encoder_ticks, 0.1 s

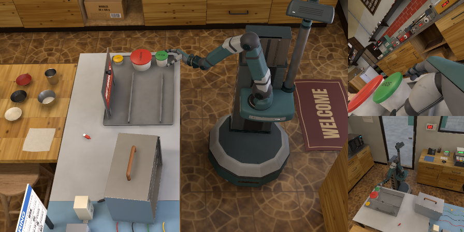R joints 111 13 131 -46 85, -114 -560 42, 28 -95 -16, -96 -29 0, 95, tips 15 -8 124, 21 102 125, 4 102 125. Torso joints 339. Base. Camera 1593 -301 1775, -59 -8 -80, -9 100 -3
3307,2194,3537,1520,3013,95,15,-8,124,21,102,125,4,102,125,339,0,0,2048

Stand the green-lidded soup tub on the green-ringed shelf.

3298,2229,3499,1524,3013,95,15,-7,124,21,101,125,4,101,125,339,0,0,2048
